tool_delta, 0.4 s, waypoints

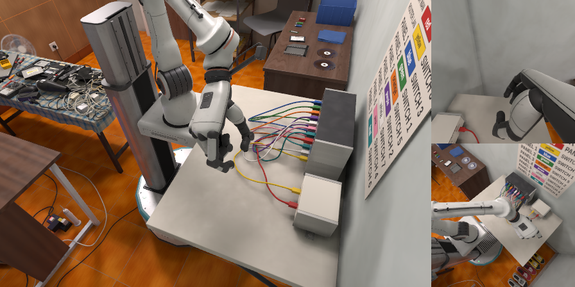R 32 488 400, 41 87 -28, -59 2 -81, 25, tips 23 34 155, 24 99 156, 9 61 105, -14 57 94, -31 56 84. Base. Camera 698, -4 73 68, 100 5 0

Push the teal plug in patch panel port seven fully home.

R477534472491503509500t500500499i500500500m500500500r500500499l500500499 B500500500
